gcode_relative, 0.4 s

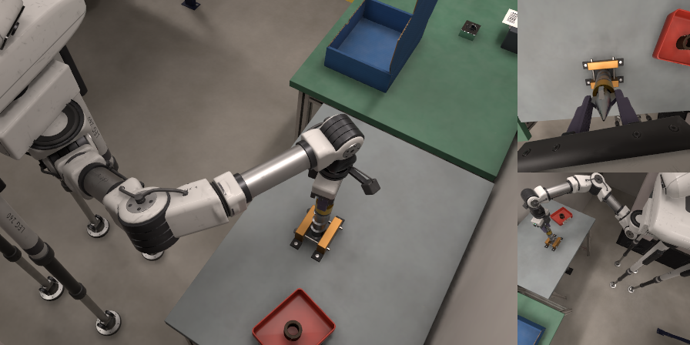R 787 166 1008, 0 0 -100, 2 -100 0, 38. Base. Camera 877 -356 1932, -23 47 -85, 90 43 0

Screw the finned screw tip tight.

G91 G1 X-0.2 Y0.4 Z-0.2 A-0.5 B-0.1 C-47.6 S0.0
